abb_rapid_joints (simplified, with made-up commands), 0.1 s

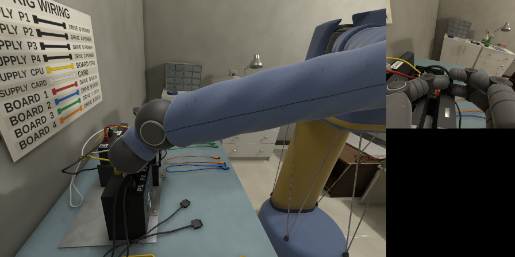R joints 87 27 110 75 29 74 36, 237 -982 975, -97 4 -24, -1 98 18, 0, tips 0 -13 159, 15 6 161, -15 10 160. Torso joints 686. Base. Camera 787 -902 1231, -91 9 -41, 7 100 7
MoveAbsJ [87.1,27.4,110.2,75.2,28.9,73.5,35.9], v10, fine, tool0;
g_MoveTo 0.0;
Set_thumb [0.0,-13.1,158.6];
Set_index [15.2,5.5,160.6];
Set_middle [-15.2,10.5,160.3];
Set_torso [685.5];
Set_base [0.0,0.0,0.0];

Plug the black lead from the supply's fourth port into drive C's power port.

MoveAbsJ [86.8,27.6,110.5,74.9,28.9,73.9,36.0], v20, fine, tool0;
Set_thumb [0.0,-3.6,153.1];
Set_index [15.2,-2.6,156.0];
Set_middle [-15.2,2.0,156.2];
